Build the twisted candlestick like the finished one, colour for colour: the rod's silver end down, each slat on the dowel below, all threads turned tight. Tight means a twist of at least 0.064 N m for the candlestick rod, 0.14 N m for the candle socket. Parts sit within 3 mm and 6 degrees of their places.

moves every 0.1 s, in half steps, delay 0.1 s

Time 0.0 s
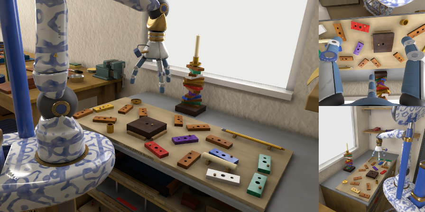C521 R504563472500600500467500594142t500418647i571541647m429541647e437484428

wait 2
B500499502
B501498505
B501497508
B501497510
B501496511
B502495513
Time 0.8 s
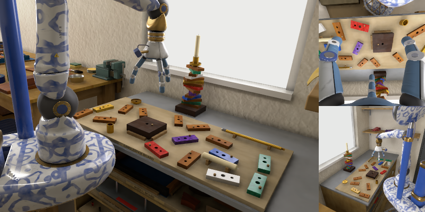C521 R503563473500600500465500594142t500418647i571541647m429541647e438484427

B502495515
B503495516
B503494516
B502494517
B502494517
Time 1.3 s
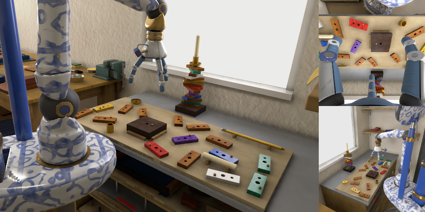C521 R503563475500600500460500592142t500418647i571541647m429541647e440484426

B502494517
B502494517
B502494515
B502495514
B502495513
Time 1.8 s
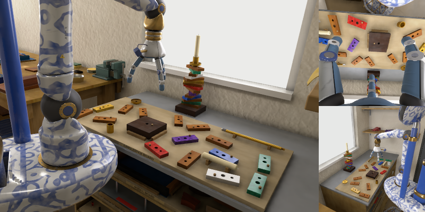C521 R501563477500600500455500589142t500418647i571541647m429541647e441484425

B502496511
B501497509
B501498507
B501498505
hold
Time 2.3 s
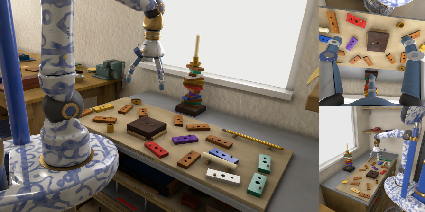C521 R500563479500600500451500587142t500418647i571541647m429541647e443484424

hold
hold
hold
hold
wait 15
R500496500
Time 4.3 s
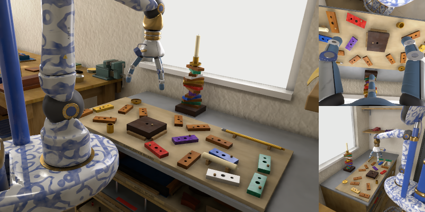C521 R500563479500600500451500587142t500418647i571541647m429541647e443484424

R500486500e500486500
R500468500e500468500
R500454500e500456500
R500450500e500456500
R500452500e498458499
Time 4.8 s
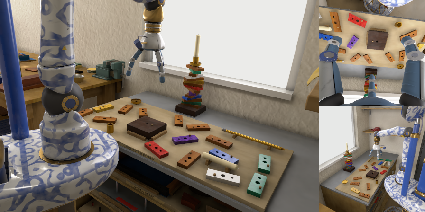C521 R500554479500600500451500587142t500418647i571541647m429541647e443476424

R500460500e500458500
R500476500e502464501
hold
hold
R500498500
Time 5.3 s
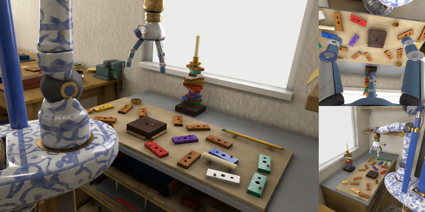C521 R500548479500600500451500587142t500418647i571541647m429541647e443470424

hold
hold
R511506498500508500500t500505500i496498500m504498500
R525514497498520499500t500510500i491495500m509495500
R547526497497540498500t500511500i490494500m510494500
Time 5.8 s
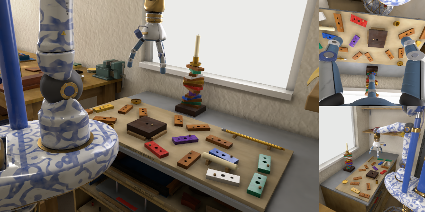C521 R502549479500600500455500589142t500421647i568539647m432539647e443470424

R565538495496560500500t500510500i491495500m509495500
R578544493496580500500t500507500i491495500m509495500
R585548493494592498500t500506500i491495500m509495500
R583548494493598500500t500505500i491495500m509495500
R578544493493598500500t500506500i491495500m509495500
